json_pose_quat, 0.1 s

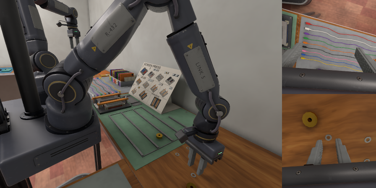R 310 -524 38, 0 0 -100, 28 96 0, 26. L 321 480 365, 0 0 -100, 0 100 0, 110. Base. Camera -60 -624 408, 66 66 -35, 72 -69 4
{"right": {"position": [0.310, -0.524, 0.038], "rotation": [0.000, -0.140, -0.990, -0.002], "gripper": 0.026}, "left": {"position": [0.321, 0.480, 0.365], "rotation": [0.001, 0.000, -1.000, 0.000], "gripper": 0.110}, "base": [0.000, 0.000, 0.000]}

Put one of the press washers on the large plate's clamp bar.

{"right": {"position": [0.310, -0.526, 0.029], "rotation": [-0.001, -0.140, -0.990, 0.000]}, "left": {"rotation": [0.000, 0.000, -1.000, 0.000]}}
